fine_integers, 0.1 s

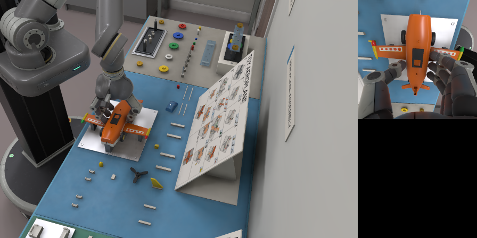R 413 67 77, 0 1 -100, -88 -47 -1, 56, tips 0 -41 175, 30 37 177, 0 38 178, -30 38 178. Base. Camera 1006 -385 887, -40 53 -75, 75 66 7
41333,6742,7728,-26765,16163,56,5577,0,-4089,17549,3034,3748,17723,0,3818,17803,-3034,3814,17802,0,0,0

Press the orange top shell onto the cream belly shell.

41322,6739,7619,-26759,16161,65,6833,0,-4694,17551,3034,4667,17775,0,4438,17803,-3034,4435,17801,-7,3,0
